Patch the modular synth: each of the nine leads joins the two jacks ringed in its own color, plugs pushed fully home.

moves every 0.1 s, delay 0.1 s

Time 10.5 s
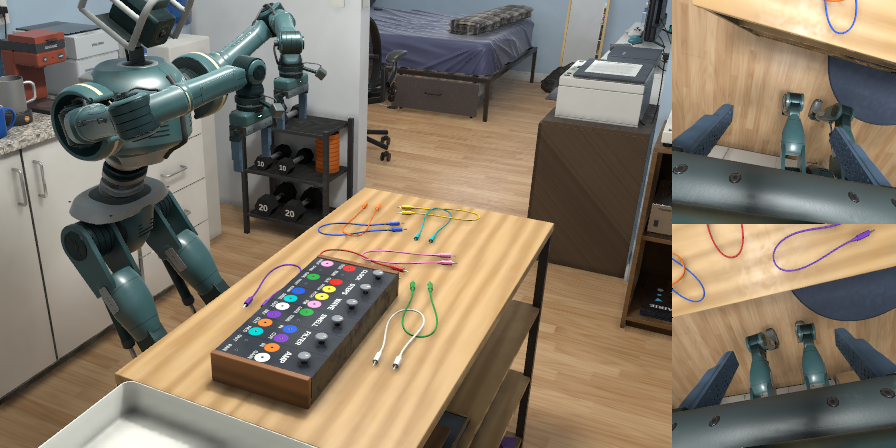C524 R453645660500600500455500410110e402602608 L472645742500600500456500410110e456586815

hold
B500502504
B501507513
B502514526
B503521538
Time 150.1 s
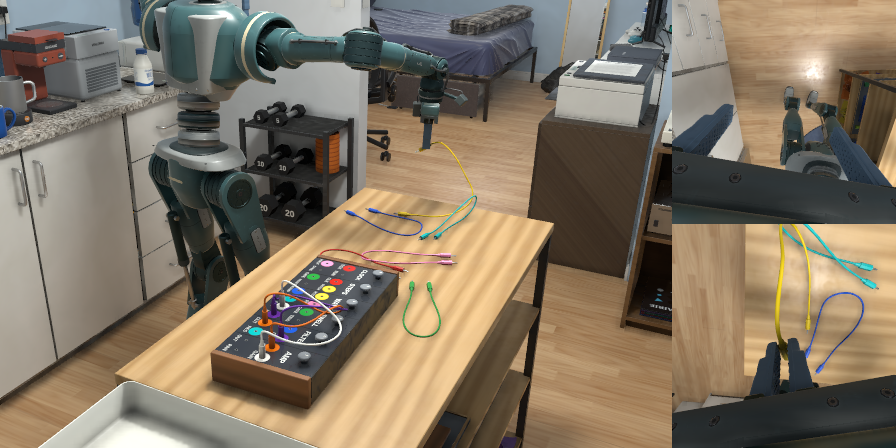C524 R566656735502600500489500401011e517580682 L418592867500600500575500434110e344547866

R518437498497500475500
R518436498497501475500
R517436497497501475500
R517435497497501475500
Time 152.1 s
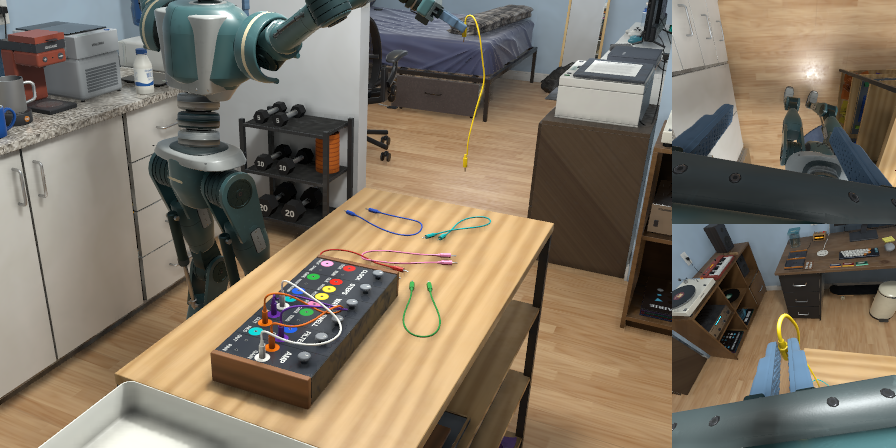C524 R585578733586550489487500401011e498556676 L418592867500600500575500434110e344547866

hold
hold
hold
hold
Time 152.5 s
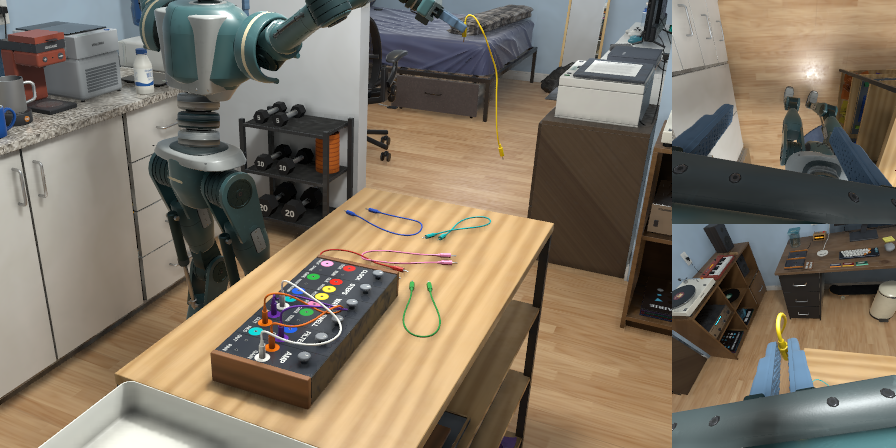C524 R585578733586550489487500401011e498556676 L418592867500600500575500434110e344547866

hold
hold
hold
hold
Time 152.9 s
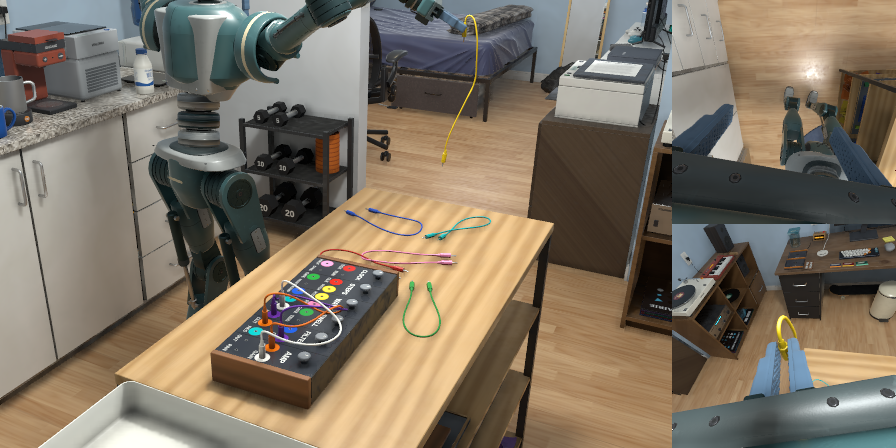C524 R585578733586550489487500401011e498556676 L418592867500600500575500434110e344547866

hold
hold
hold
hold
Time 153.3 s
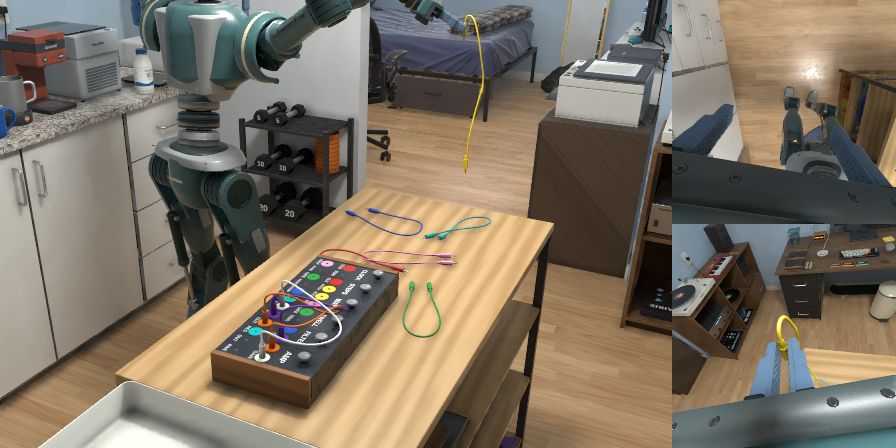C524 R585578733586550489487500401011e498556676 L418592867500600500575500434110e344547866

hold
hold
hold
hold
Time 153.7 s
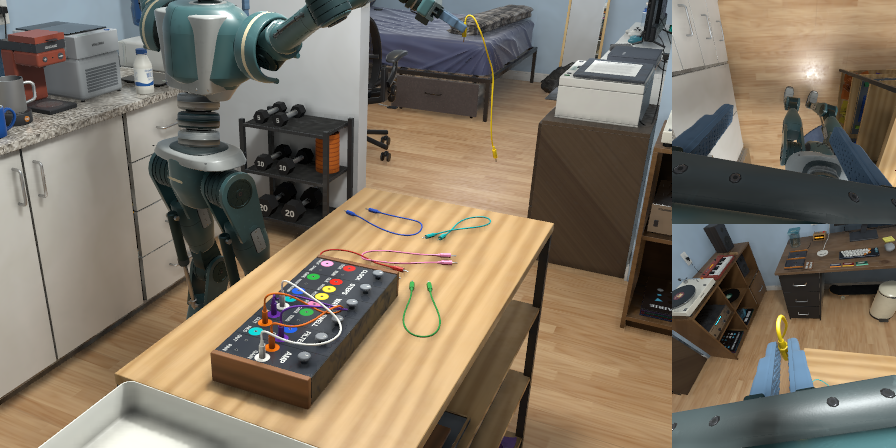C524 R585578733586550489487500401011e498556676 L418592867500600500575500434110e344547866

hold
hold
hold
hold
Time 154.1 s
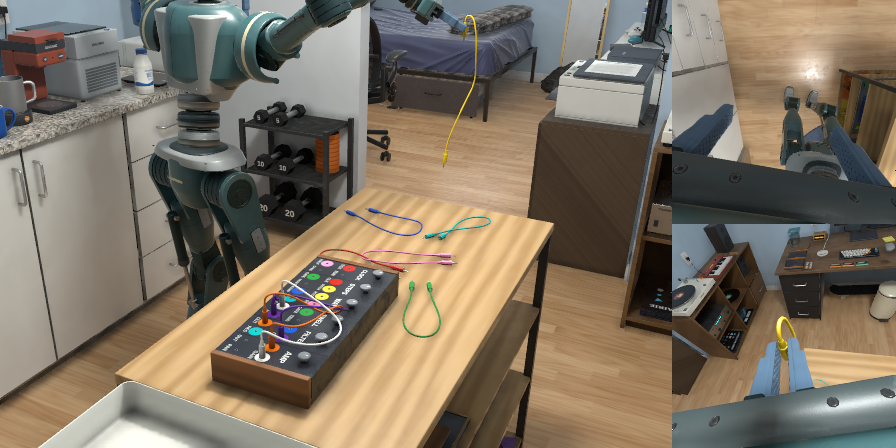C524 R585578733586550489487500401011e498556676 L418592867500600500575500434110e344547866

hold
hold
hold
hold
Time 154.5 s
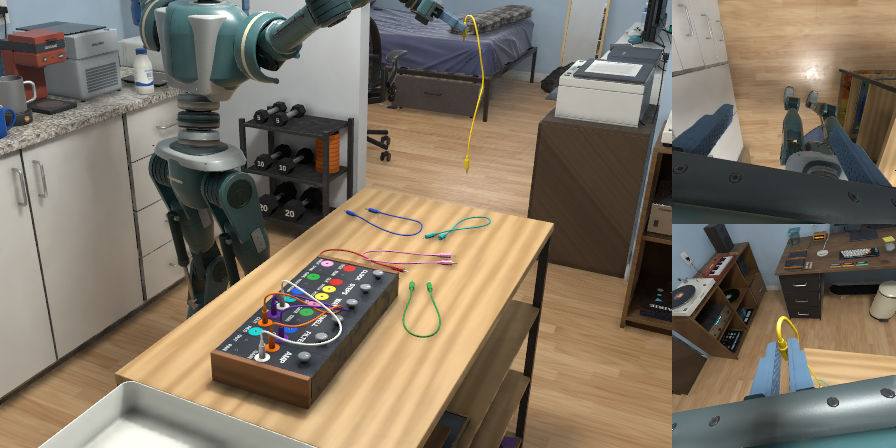C524 R585578733586550489487500401011e498556676 L418592867500600500575500434110e344547866

hold
hold
hold
hold
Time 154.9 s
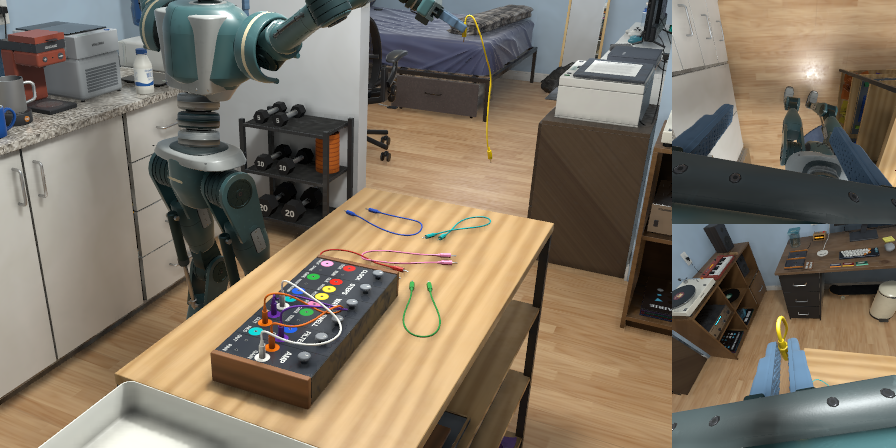C524 R585578733586550489487500401011e498556676 L418592867500600500575500434110e344547866

hold
hold
hold
B500500499
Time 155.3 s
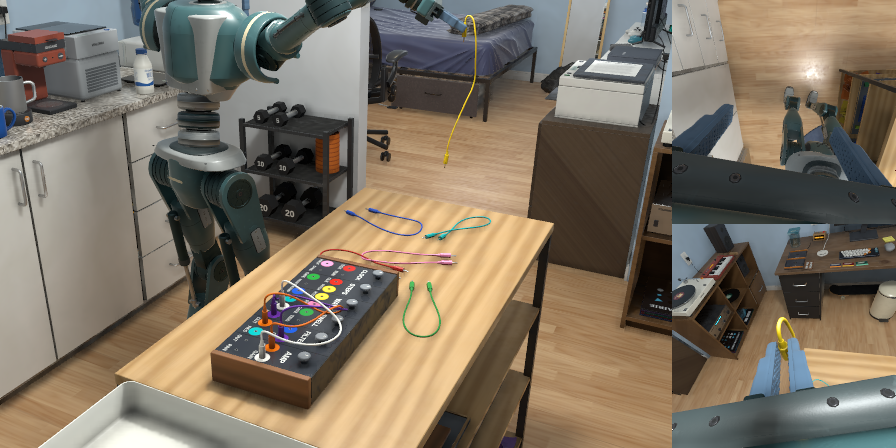C524 R585578733586550489487500401011e498556676 L418592867500600500575500434110e344547866

B500500495
B501501488
B502502480
B502502471
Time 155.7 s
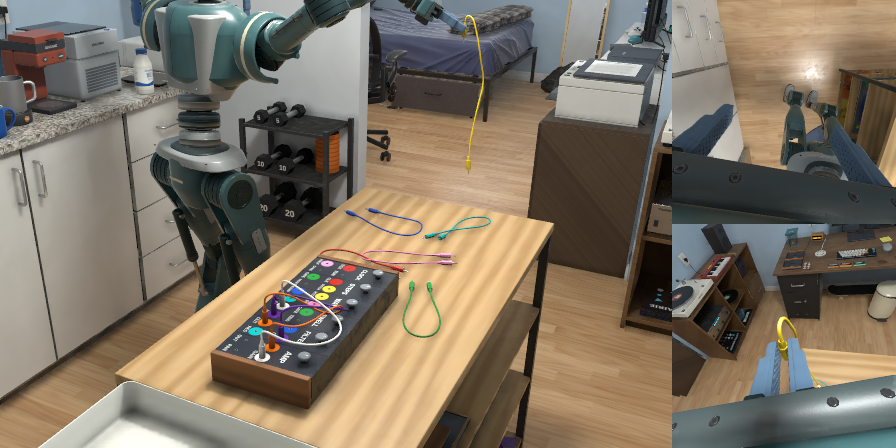C524 R584578730585550487485500401011e496556675 L420592867500600500574500432110e346547867

B503502464
B503503457
B504503451
B505504444
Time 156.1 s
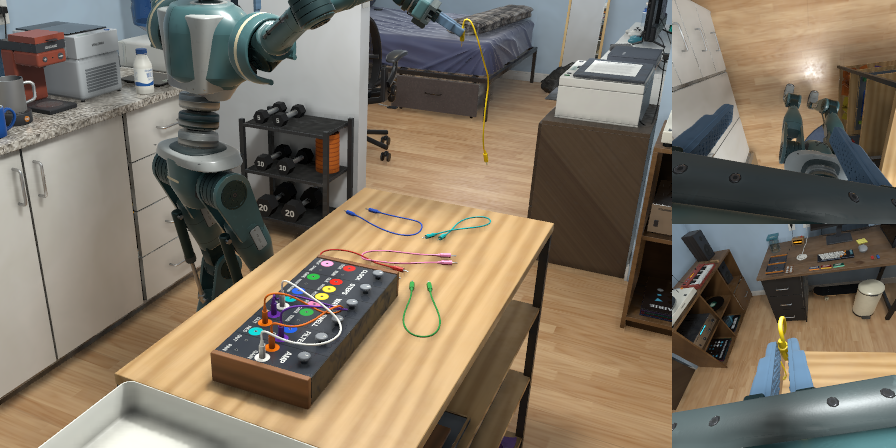C524 R580578714584550479476500403011e487556668 L431592867500600500566500425110e356547875

B506504437
R501500500 B506504433
B506504429
B506505424
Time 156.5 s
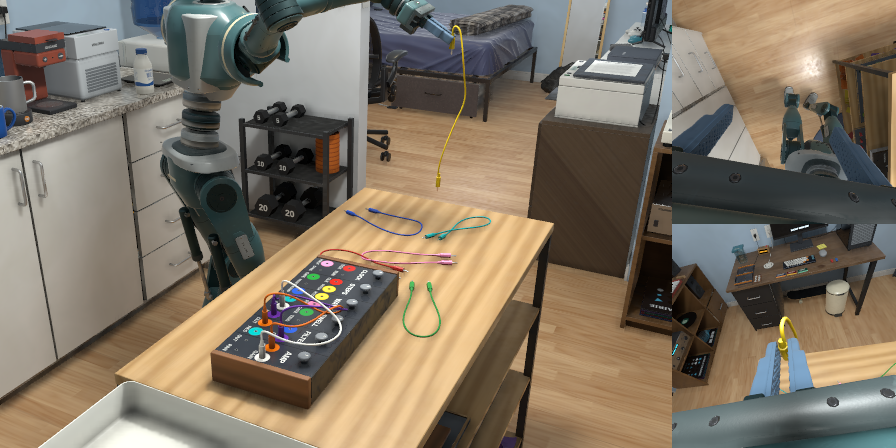C524 R569578687579550464459500409011e469556658 L449592864500600500552500415110e378547885

B506505421
B507506417
B507506417
B508506415
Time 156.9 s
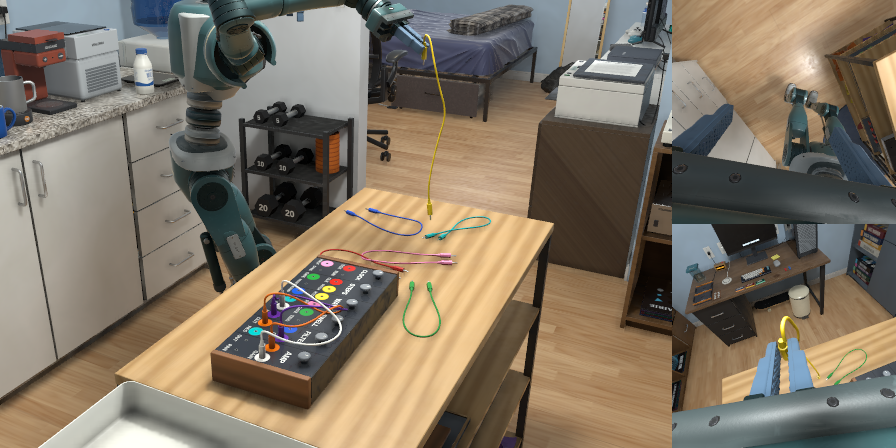C524 R548578656568550447439500421011e443556651 L472592856500600500531500405110e407547893

B508505414
B507505414
B507505415
B507505418
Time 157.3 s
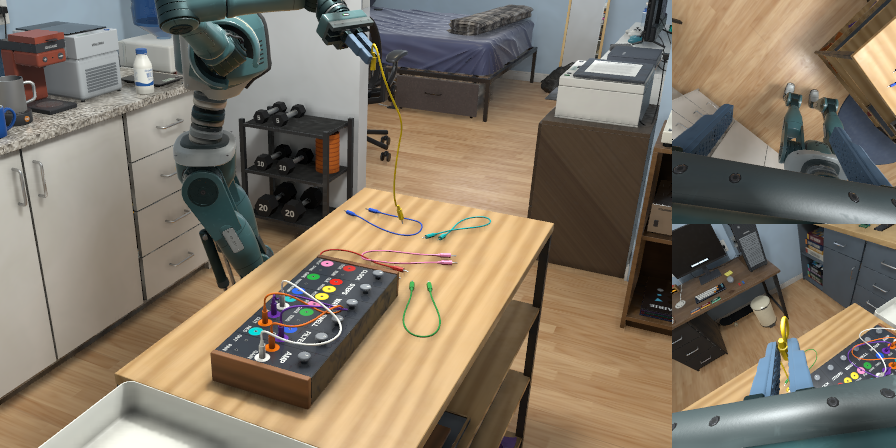C524 R517578629553550432421500439011e415556650 L494592841500600500506500400110e441547893

B507505421
B506505425
B506505429
B506505433
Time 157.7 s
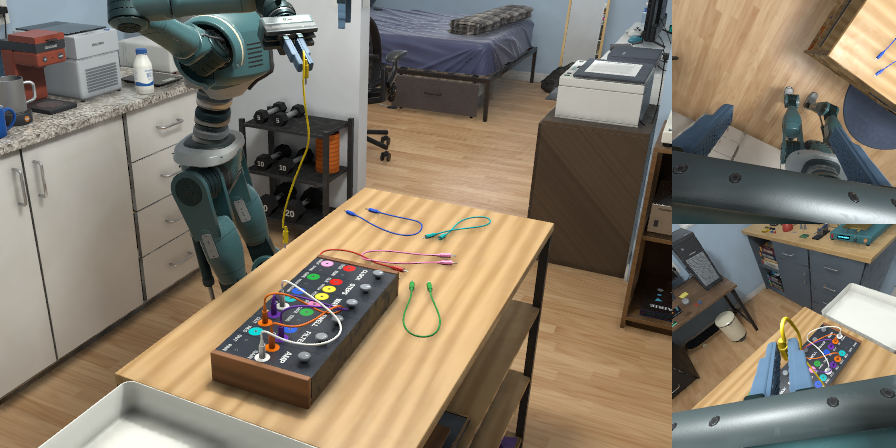C524 R483578611535550421409500459011e389556656 L510592823500600500482500402110e471547886

B506504437
B505503443
B504503450
B503503458
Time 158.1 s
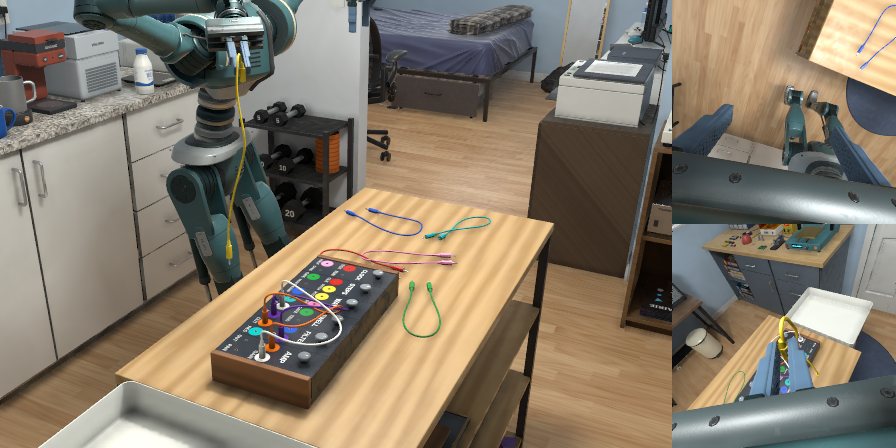C524 R454578603520550416403500477011e369556664 L520592806500600500464500407110e493547875

B503503465
B502502472
B502501480
B501501488
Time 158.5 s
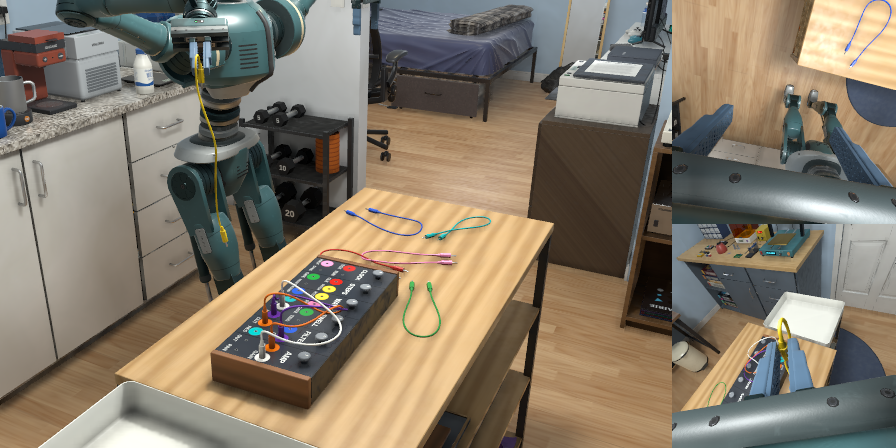C524 R436578601511550414401500488011e359556671 L524592796500600500454500411110e505547867

hold
hold
hold
hold
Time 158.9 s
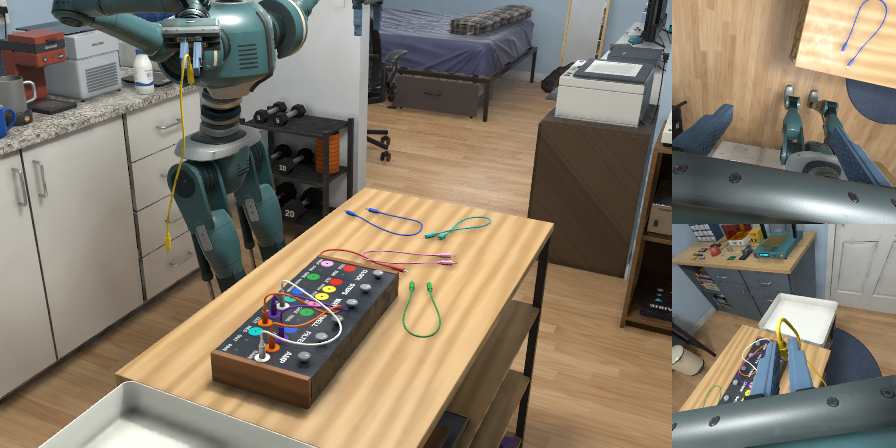C524 R432578601509550414401500490011e357556673 L525592793500600500452500412110e507547866

hold
hold
hold
hold
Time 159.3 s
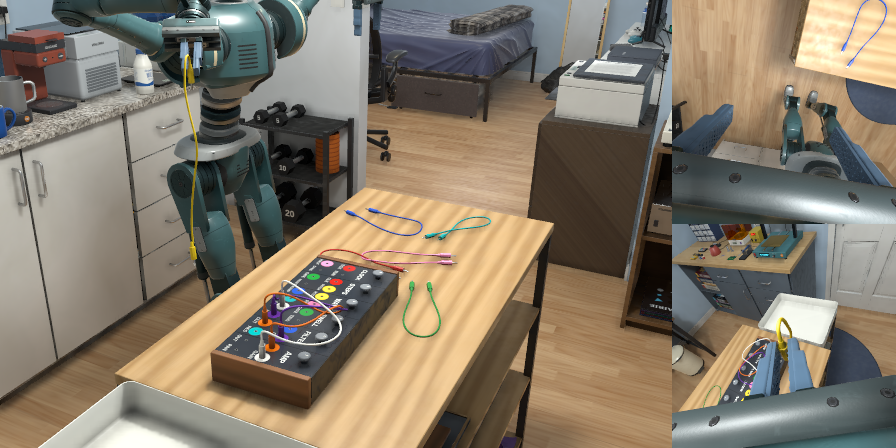C524 R432578600509550414401500490011e357556673 L524592793500600500453500412110e507547866

hold
hold
hold
hold
